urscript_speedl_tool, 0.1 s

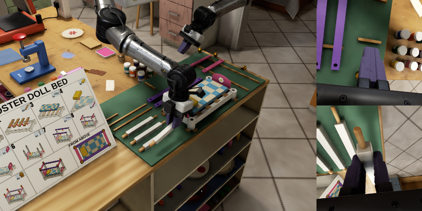R 59 707 789, -11 99 -11, 70 0 -71, 16. L 110 665 1222, -54 79 -28, -67 -21 71, 0. Base. Camera 817, 0 63 78, 100 -1 0

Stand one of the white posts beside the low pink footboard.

speedl(in_tool([0.025, -0.002, -0.221, -0.02, 0.70, 0.00]), a=5) # right
rq_move(255) # right
speedl(in_tool([0.000, 0.000, 0.000, 0.00, 0.00, 0.00]), a=5) # left
rq_move(255) # left
set_base([0.000, 0.000, 0.00])
